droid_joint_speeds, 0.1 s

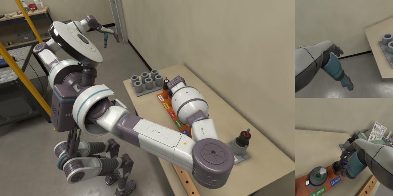R joints 139 79 -111 138 59 -107 124, 533 -418 163, 1 0 -100, 37 -93 0, 41, tips 13 27 152, 37 85 155, 9 90 156. L joints 96 96 -48 110 89 -70 16, 604 587 329, 0 0 -100, -100 0 0, 119, tips 22 14 152, 30 -130 154, 6 -130 154. Torso joints 386. Camera -47 -740 916, 44 59 -68, 74 -66 -10

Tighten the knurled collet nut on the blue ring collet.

[0.03, 0.00, 0.04, 0.00, 0.05, -0.04, -0.02, 0.66, 0.000, 0.000, 0.000, 0.000, 0.000, 0.000, 0.012, 0.006, -0.005, 0.00, -0.01, 0.00, -0.01, 0.00, 0.00, -0.01, 0.00, 0.000, 0.000, 0.000, 0.000, 0.000, 0.000, 0.000, 0.000, 0.000, 0.000]
